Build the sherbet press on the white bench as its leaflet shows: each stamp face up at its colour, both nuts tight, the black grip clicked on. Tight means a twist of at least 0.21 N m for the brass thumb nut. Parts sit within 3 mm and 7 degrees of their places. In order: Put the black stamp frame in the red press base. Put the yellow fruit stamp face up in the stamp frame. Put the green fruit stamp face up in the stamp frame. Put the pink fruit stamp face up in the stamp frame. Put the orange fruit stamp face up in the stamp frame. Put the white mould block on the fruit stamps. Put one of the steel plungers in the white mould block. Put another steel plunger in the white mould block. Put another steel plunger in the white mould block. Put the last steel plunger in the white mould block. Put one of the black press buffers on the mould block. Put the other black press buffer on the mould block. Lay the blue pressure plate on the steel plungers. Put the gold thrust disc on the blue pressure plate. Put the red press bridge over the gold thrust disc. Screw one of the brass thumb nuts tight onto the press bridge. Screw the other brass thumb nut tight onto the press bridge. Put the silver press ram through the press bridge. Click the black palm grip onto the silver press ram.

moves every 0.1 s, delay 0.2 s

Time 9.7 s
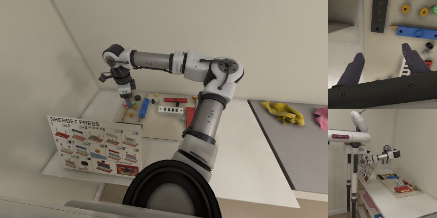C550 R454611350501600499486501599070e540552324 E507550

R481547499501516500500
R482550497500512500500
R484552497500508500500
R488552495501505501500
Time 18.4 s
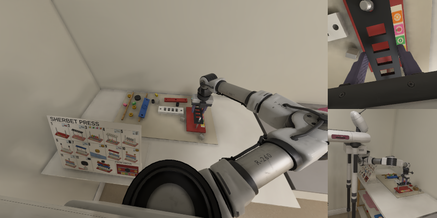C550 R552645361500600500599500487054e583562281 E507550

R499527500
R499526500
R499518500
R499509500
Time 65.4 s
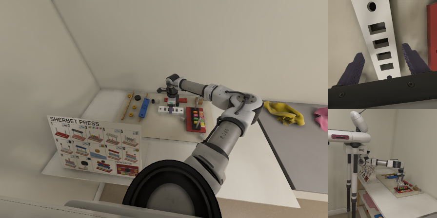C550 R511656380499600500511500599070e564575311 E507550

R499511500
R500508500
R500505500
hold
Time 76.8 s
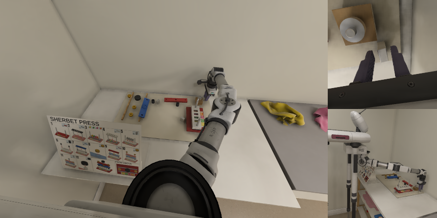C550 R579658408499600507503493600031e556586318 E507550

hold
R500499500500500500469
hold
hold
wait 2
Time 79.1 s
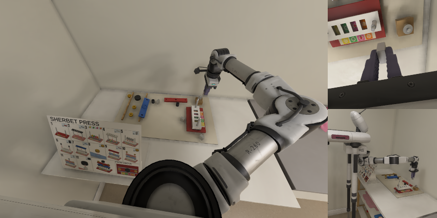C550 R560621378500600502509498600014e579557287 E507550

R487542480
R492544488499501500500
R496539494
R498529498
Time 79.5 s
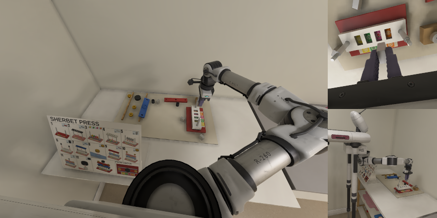C550 R553635366500600500512500599014e582563282 E507550

R499515500
R500504500
hold
hold
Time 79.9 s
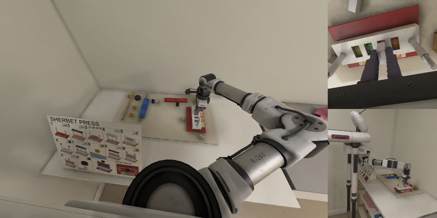C550 R552645365500600500512500599014e583567283 E507550

R500500500
R500502500
R500504499499500501500
R500505499
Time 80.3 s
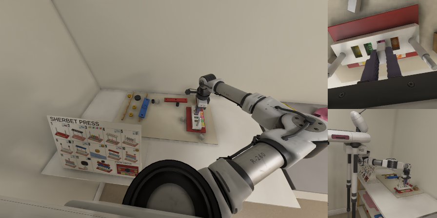C550 R552646365500600500512500599014e583567283 E507550

R500504500
R500504500
R500504500
R500505500
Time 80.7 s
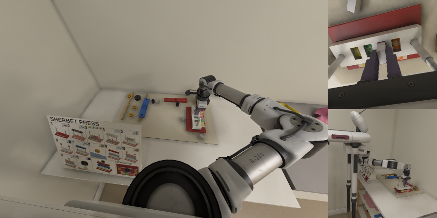C550 R552648365499600499512501599014e583568283 E507550

R500505500
hold
R499501500
hold
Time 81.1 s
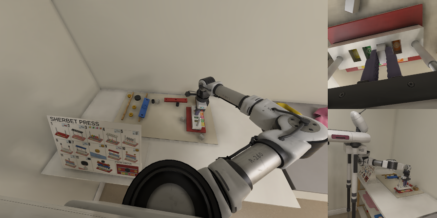C550 R552650365499600499512501599014e583569283 E507550

R500500499
R500500499500500500510
hold
R500500500
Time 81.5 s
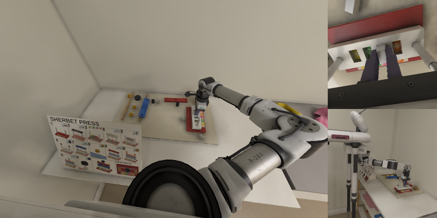C550 R552650365499600499512501599014e583569283 E507550

hold
hold
hold
hold
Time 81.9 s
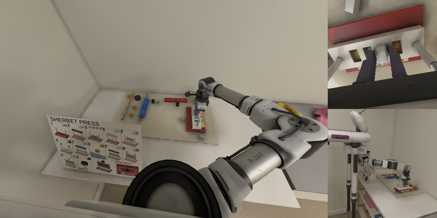C550 R552650365499600499512501599024e583569283 E507550

hold
R497488502500501500500
R490476506500502500500
R475476514500505500500
R462483521500509500500
R455490525500510500500
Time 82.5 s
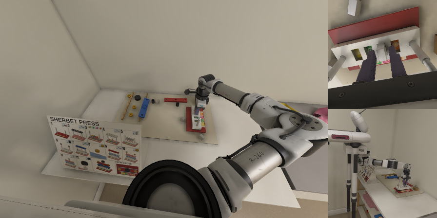C550 R549643367499600499515501599024e581565287 E507550

R453495526500510500519
R452498526500510500500
R453500526501510500500
R453502526501511500500
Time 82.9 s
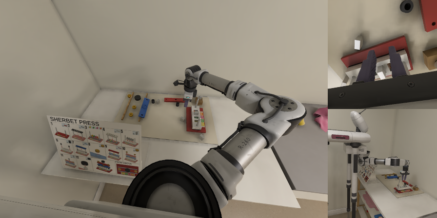C550 R529639377499600499529501596024e570565302 E507550

R453504526501511500500
R453507525500510500500
R454509525500510500500
R455513525501510499500
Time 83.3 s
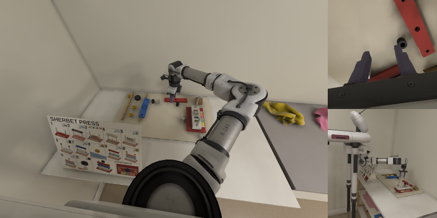C550 R508641389499600500544501590043e556567317 E507550

R459517522501509499500
R471521515501506500500
R485521509501503500500
R494514504
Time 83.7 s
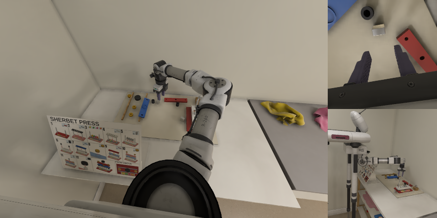C550 R490647399500600499557501582043e540572328 E507550

hold
hold
hold
R501504500500501500500
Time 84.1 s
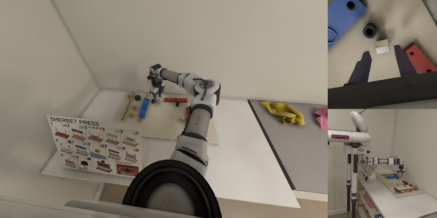C550 R487652400500600500558500581043e538574329 E507550

R501509500500502500500
R500513500
R500513500
R500510500
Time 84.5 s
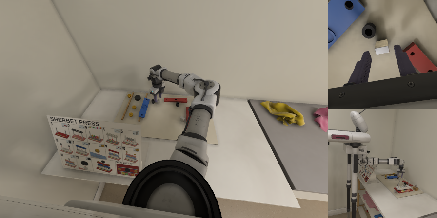C550 R487654400500600500559500580043e538576329 E507550

R500507500
R500504500
R500502500
hold
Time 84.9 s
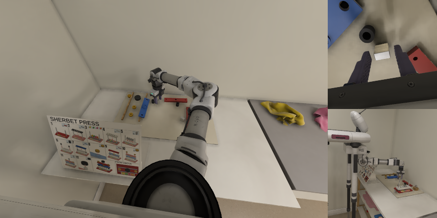C550 R487658400500600500559500580043e538578329 E507550

R500500500500500500460
R500500500500500500460
R500500500500500500460
R500500500500500500465
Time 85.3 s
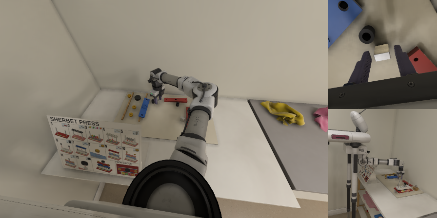C550 R487659400500600500559500580035e538578329 E507550

hold
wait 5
R504488497500502500500
R510476492500505500500
R522471484500510500500
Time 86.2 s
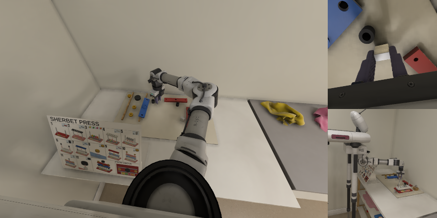C550 R487658400500600500560500580026e539577329 E507550

R532473476500515501500
R537478471500518501500
R538482470499519500500
R539486469499519500500
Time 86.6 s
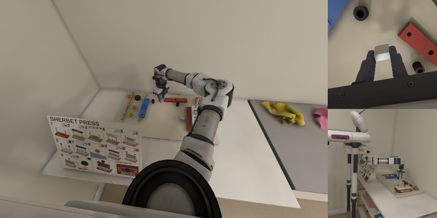C550 R498647392500600501573500569026e553568319 E507550

R539489469499518500500
R539490470499518500500
R539492470499519500500
R539494470500519500500
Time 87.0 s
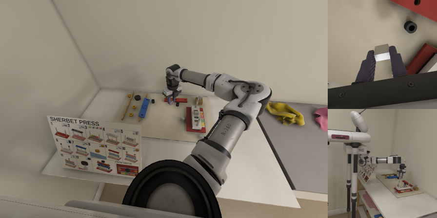C550 R515641379500600500589500546026e567561305 E507550

R539495470500519500500
R539496470500519500500
R539499469499518500500
R538503470499518500500
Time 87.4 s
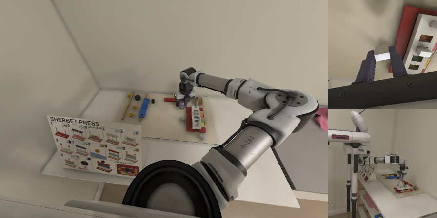C550 R532639365500600501598500518026e578556288 E507550

R536508472500517500500
R526514480500512500500
R514518488499507500500
R506513495
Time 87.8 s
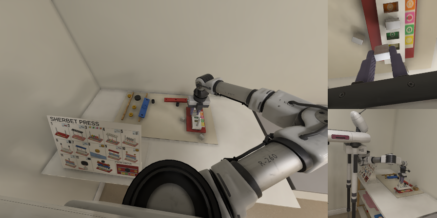C550 R548641353500600500600500492026e584555274 E507550

R502504499500501500500
hold
hold
hold
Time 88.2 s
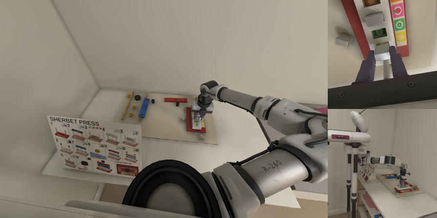C550 R551645351500600500599500488026e584557273 E507550

R500500500
R500502500
R500505500501500500500
R500505500
R500504500
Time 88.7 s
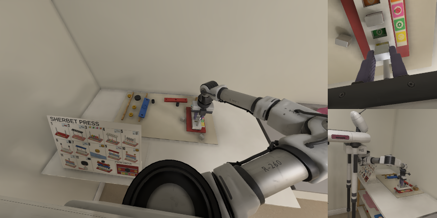C550 R551646351500600500599500488026e584557273 E507550

R500504500
R500505500
R500505500
R500505500
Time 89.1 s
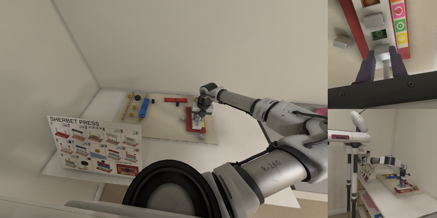C550 R551649351500600501599500488026e585558273 E507550

R500503500
hold
hold
R500501500500500500510
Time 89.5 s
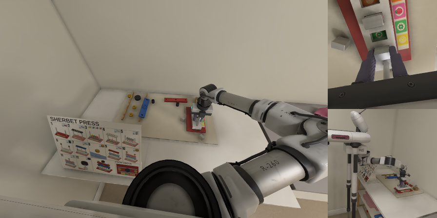C550 R551650351500600501599500488026e585559274 E507550

hold
hold
hold
hold
hold
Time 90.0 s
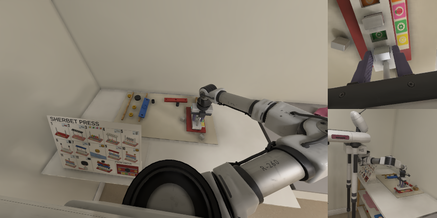C550 R551650351500600500599500488036e585559274 E507550

R497487502500502500500
R490476504500507500500
R475476509500518500500
R461485515500528500507
R458502517499530500500
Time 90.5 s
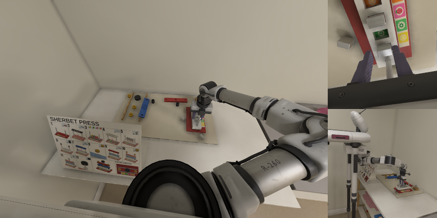C550 R548644352500600501598500479036e583555276 E507550

R463518515499527500500
R477526509500517501500
R490525503500507500500
R498515500500502500500
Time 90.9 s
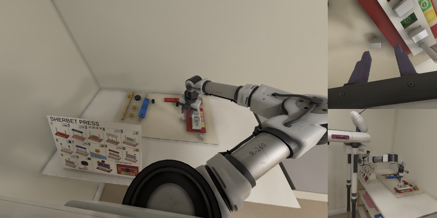C550 R531646359500600500582500442043e577556289 E507550

R500505500
hold
hold
R500505500500501500500
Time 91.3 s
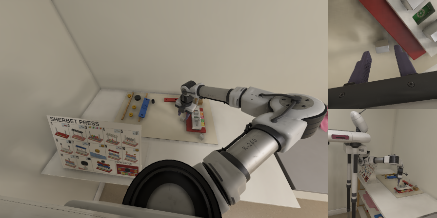C550 R530652359500600500579500439043e577558291 E507550

R500510500500502500500
R500513500
R500513500e502510501
R500510500
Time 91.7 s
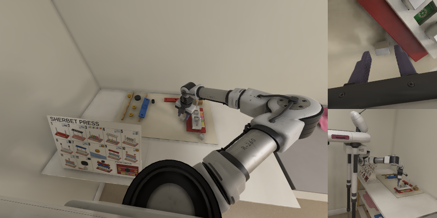C550 R530656359500600500578500438043e577560292 E507550

R500507500
R500504500
hold
R500500500
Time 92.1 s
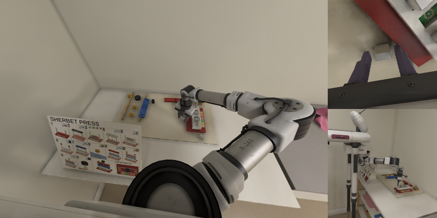C550 R530659359500600500578500438043e577563292 E507550

R500500500500500500460
R500500500500500500460
R500500500500500500460
R500500500500500500460
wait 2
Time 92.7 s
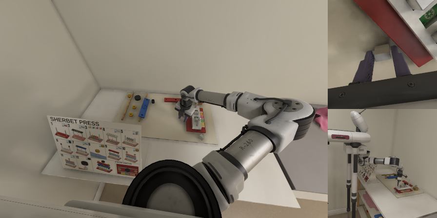C550 R530659359500600500578500438027e577563292 E507550

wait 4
R502489500500499500500
R505478500500496500500
R513470499500491500500
R521466499500485500500
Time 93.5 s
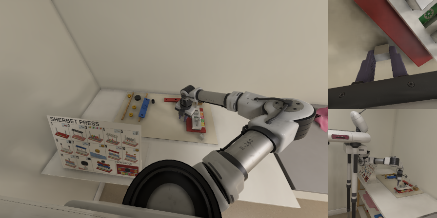C550 R530656359500600500579500439026e577560291 E507550

R528467498500480500500
R533472498500477500500
R535486499500475500500
R533501499500476500500
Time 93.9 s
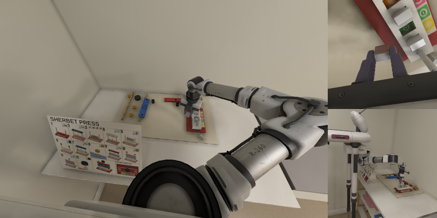C550 R540642358500600500592500461026e580554282 E507550

R520513499500485500500
R507518499500494500500
R501512500
hold
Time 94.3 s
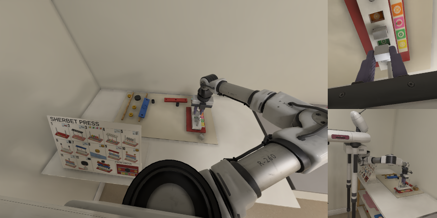C550 R551644358500600500599500488026e583558278 E507550

hold
hold
R500501500
R500504500
R500505500
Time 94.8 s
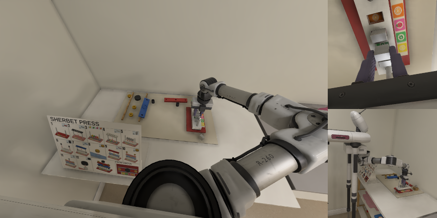C550 R551646358500600500599500488026e583559278 E507550

R500504500501500500500
R500503500
R500504500
R500505500
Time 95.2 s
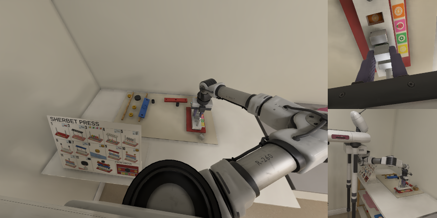C550 R551648358500600501599500488026e583560278 E507550

R500506500
R500504500
hold
hold
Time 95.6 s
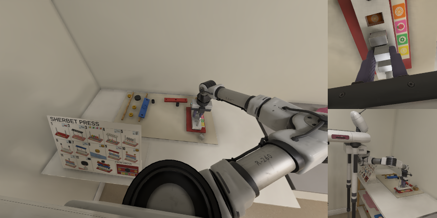C550 R551650358500600501599500488026e583561279 E507550

R500500500500500500510
hold
hold
hold
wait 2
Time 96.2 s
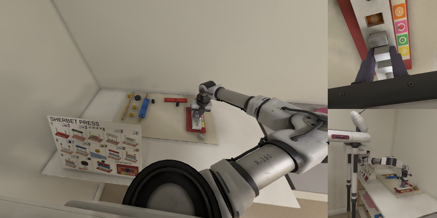C550 R551650358500600501599500488036e583561279 E507550

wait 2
R500488498500502500500
R501475495500506500500
R502467487500517500500
R502465478499528500500
